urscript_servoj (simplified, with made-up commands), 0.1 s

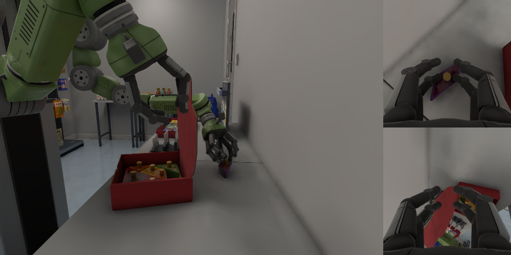R joints 16 -12 78 67 93 -151 -141, 540 -210 1029, 37 38 -85, -80 -33 -50, 24, tips 18 -20 146, 18 20 147, -18 20 147, -18 -20 146. L joints 8 -6 59 37 67 -80 44, 643 117 820, 48 -58 -66, -78 -63 -1, 24, tips 18 20 146, 18 -20 147, -18 -20 147, -18 20 147. Torso joints 669. Base. Camera 654 -579 1083, -19 96 -23, 98 20 1
right: servoj([0.2847, -0.2016, 1.3677, 1.1747, 1.6309, -2.6385, -2.4683])
right: rq_move(207)
right: set_thumb([0.018, -0.020, 0.146])
right: set_index([0.018, 0.020, 0.147])
right: set_middle([-0.018, 0.020, 0.147])
right: set_ring([-0.018, -0.020, 0.146])
left: servoj([0.1473, -0.1024, 1.0379, 0.6534, 1.1708, -1.3994, 0.7746])
left: rq_move(207)
left: set_thumb([0.018, 0.020, 0.146])
left: set_index([0.018, -0.020, 0.147])
left: set_middle([-0.018, -0.020, 0.147])
left: set_ring([-0.018, 0.020, 0.147])
set_torso([0.669])
set_base([0.000, 0.000, 0.0000])

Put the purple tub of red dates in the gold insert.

right: set_index([0.018, 0.020, 0.146])
right: set_middle([-0.018, 0.021, 0.147])
left: servoj([0.1470, -0.1028, 1.0383, 0.6538, 1.1705, -1.3995, 0.7756])
left: rq_move(225)
left: set_thumb([0.018, 0.016, 0.146])
left: set_index([0.018, -0.014, 0.147])
left: set_middle([-0.018, -0.015, 0.147])
left: set_ring([-0.018, 0.015, 0.147])
